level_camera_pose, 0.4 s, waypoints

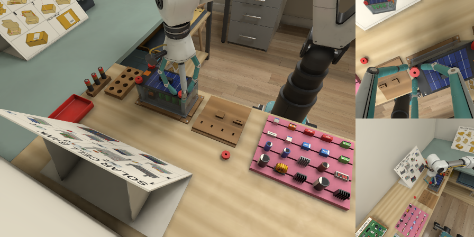R -18 477 460, 0 100 1, -14 -1 99, 37, tips 0 -25 200, 21 12 199, -22 13 200. Base. Camera 1409, -5 79 61, 100 7 0
R495619365500600501486499599037t500500500i500500500m500500500 B500500500

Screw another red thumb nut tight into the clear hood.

R495619365500600501486500599017t500509499i492495499m509495499
